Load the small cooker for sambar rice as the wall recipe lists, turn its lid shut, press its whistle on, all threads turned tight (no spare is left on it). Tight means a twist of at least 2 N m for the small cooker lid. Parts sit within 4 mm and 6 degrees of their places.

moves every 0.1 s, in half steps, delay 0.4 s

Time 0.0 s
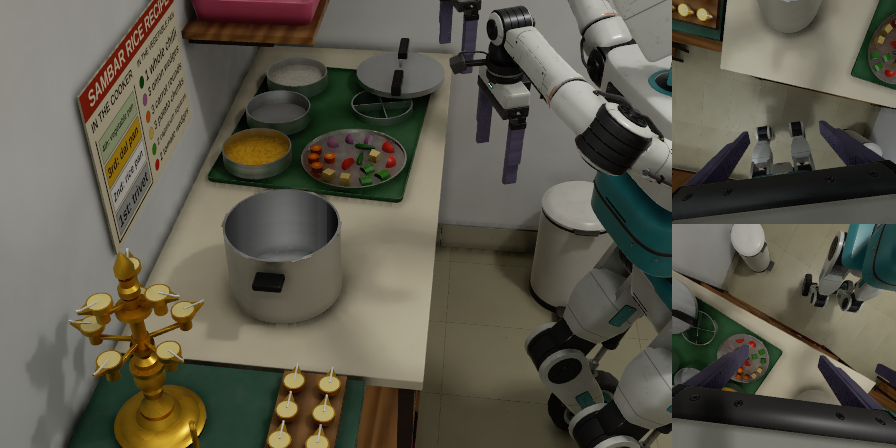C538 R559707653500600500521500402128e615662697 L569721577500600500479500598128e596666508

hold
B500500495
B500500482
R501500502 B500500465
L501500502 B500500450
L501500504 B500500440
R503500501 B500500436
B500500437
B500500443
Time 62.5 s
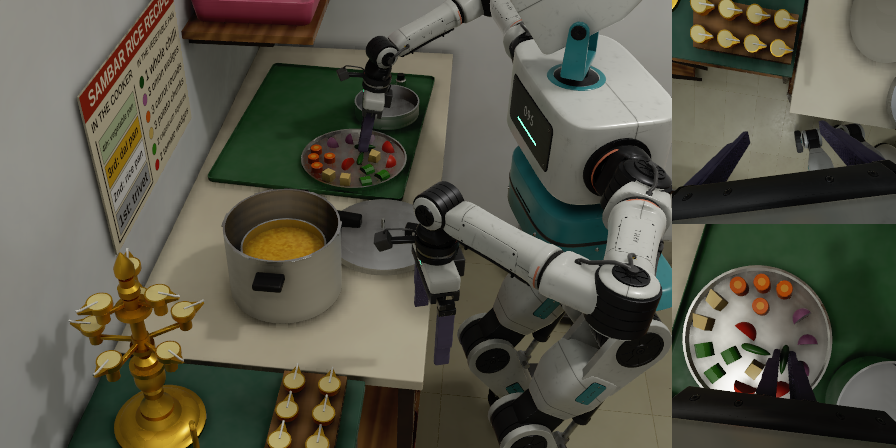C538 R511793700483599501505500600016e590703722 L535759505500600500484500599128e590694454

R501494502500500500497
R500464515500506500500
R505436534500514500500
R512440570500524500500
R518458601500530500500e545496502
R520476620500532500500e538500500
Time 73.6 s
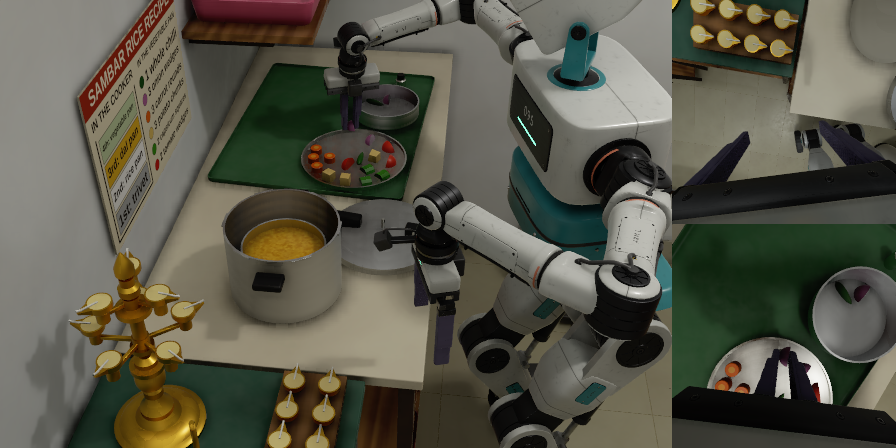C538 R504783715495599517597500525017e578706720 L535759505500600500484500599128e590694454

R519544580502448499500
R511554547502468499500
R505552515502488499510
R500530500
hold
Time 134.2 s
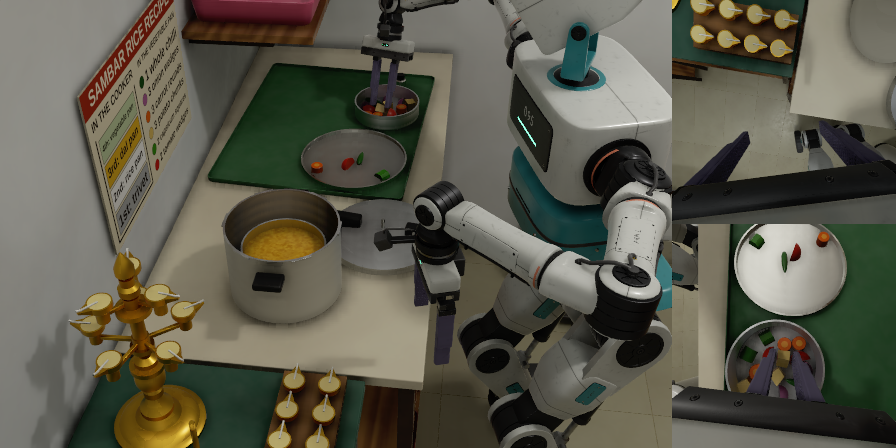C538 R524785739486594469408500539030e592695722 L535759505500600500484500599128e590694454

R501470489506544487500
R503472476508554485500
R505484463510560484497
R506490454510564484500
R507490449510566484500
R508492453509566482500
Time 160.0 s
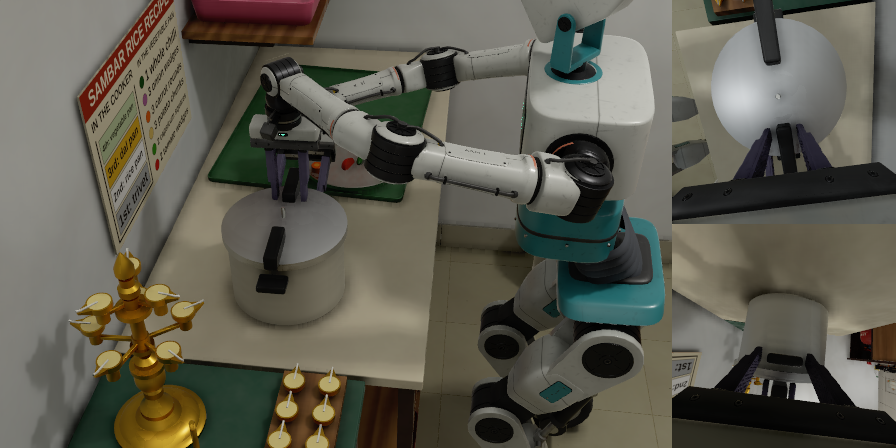C538 R473764604486534407599499485080e555729682 L472750591500600500401500513046e519686533

R511476568503500501466 L513442483
R523476591 L542452461
R533486596504498501500 L570482437
R540498603510494505500 L581500425
R546506609515492508500 L585508424
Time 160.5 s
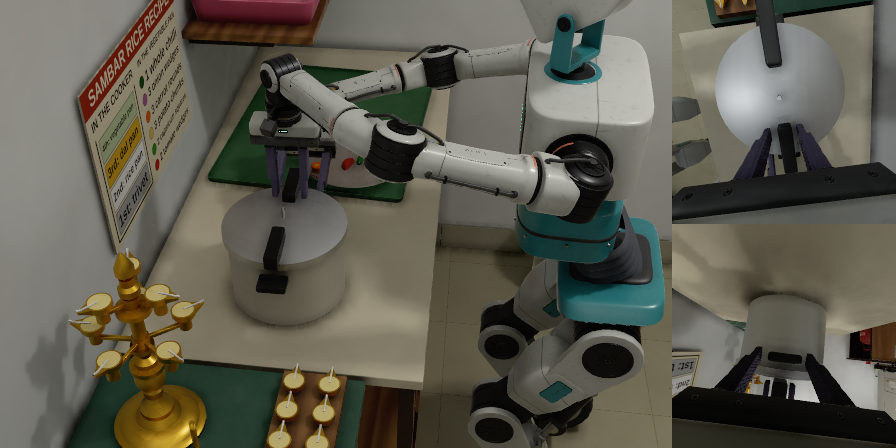C538 R474762609486534407599500485080e556729683 L472746590500600500401500513046e520685533

R550510614521490508500 L587512426e535496400
R551514614526488510500 L586512428
R553518611530486514500 L583514431
R551520614532486515500 L576516436
R550518614534486514500 L557512450
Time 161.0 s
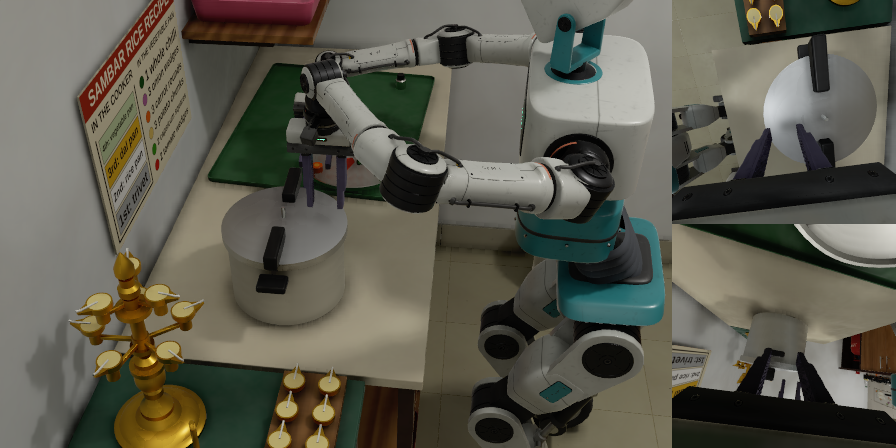C538 R484761638488542410599506489046e566725700 L492743572499600500401499514046e525681508

R550516616537484516500 L538508467
R548516617538482515500 L518504486
R548512617539484517500 L507502496
R549512619539484517500e554468531
R547510619541484516500 L500500500
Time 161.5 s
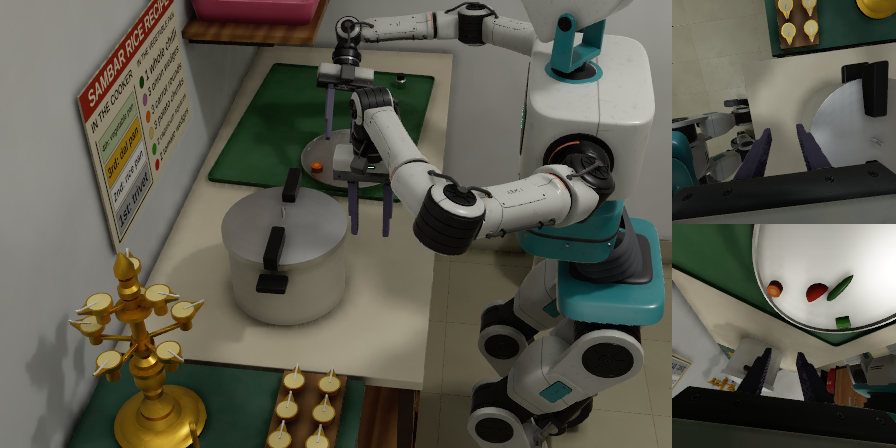C538 R498765670490566425598520505046e578717713 L512746556499600500401499513046e536683486

R544508618542482518500
R545508620542482518500
R546506622542484518500
R544504622542484518500
R543504621543482517500
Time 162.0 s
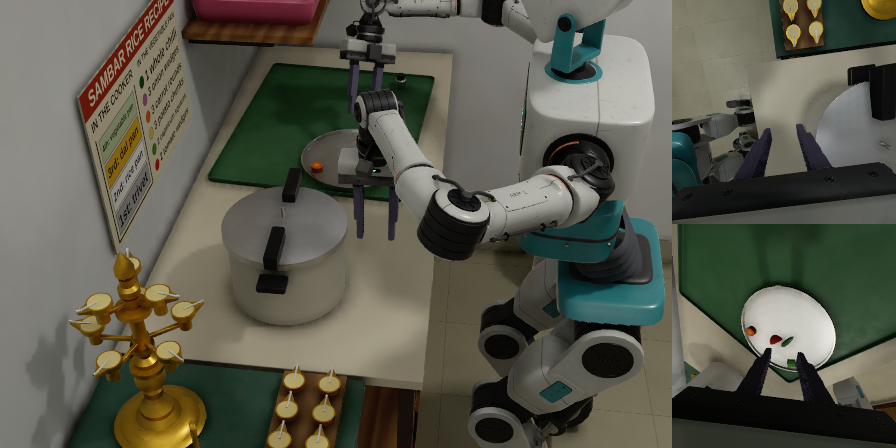C538 R512769703487588454591530530046e593709721 L513746555500600500401500513046e537684484

R543506621543482517500
R541508621544482519500
R541510621545482521500
R541516619547480521500
R538522618549480522500
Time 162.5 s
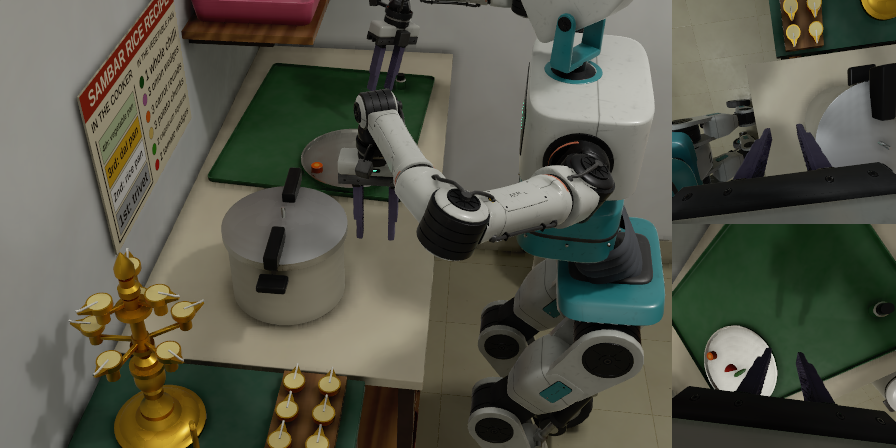C538 R524770737475596489578527557046e612706726 L513746555500600500401500513046e537684484

R533530607549480522500
R527534590544482519500
R517524553528490514500
R507510521513496506500
hold
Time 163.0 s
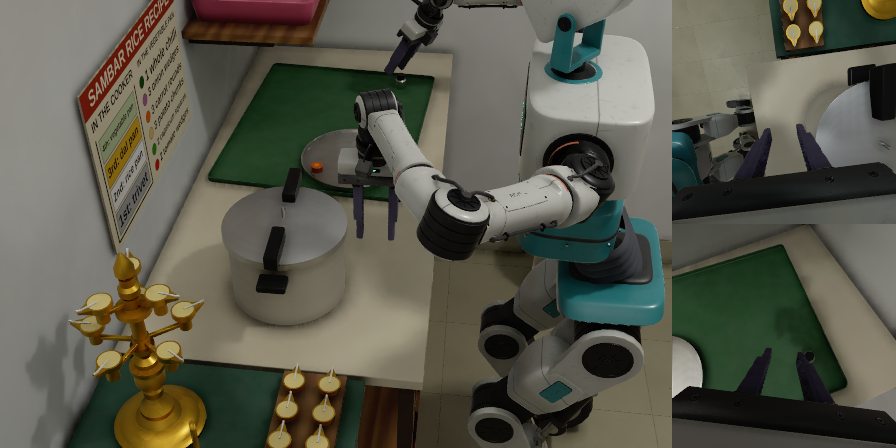C538 R535775770455586524561510579046e632705726 L513746555500600500401500513046e537684484

hold
hold
R500526500
R500552500
R500556500
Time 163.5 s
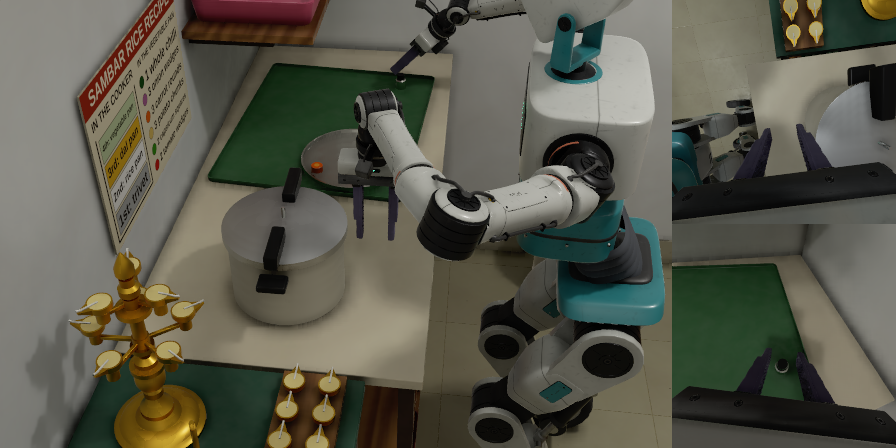C538 R538779780446577535554500584046e639704725 L513746555500600500401500513046e537684484

R500544500
R499524498
R500508500
hold
R500500500500500500460
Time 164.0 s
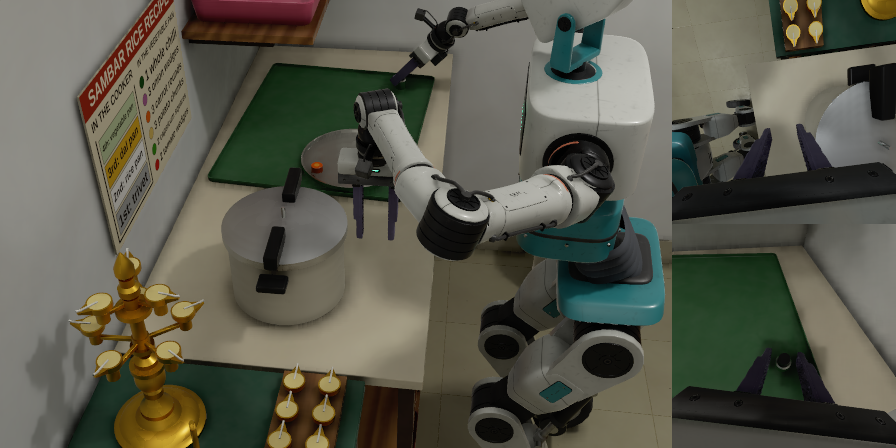C538 R538789780446577535554500584046e636706725 L513746555500600500401500514046e537684484

R500500500500500500460
R500500500500500500460
hold
R500500500500500500471
hold
hold
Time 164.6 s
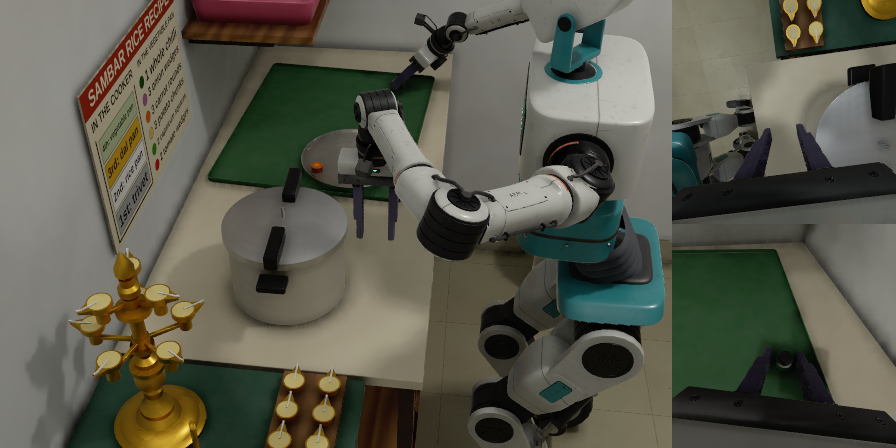C538 R538791780446577535554500584040e634706726 L513746555500600500401500513046e537684484

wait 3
R496464489
R489432474
R479426442500494500500
R467438410500486500500
R461452393500480500500
R461462386498478501500e506502500
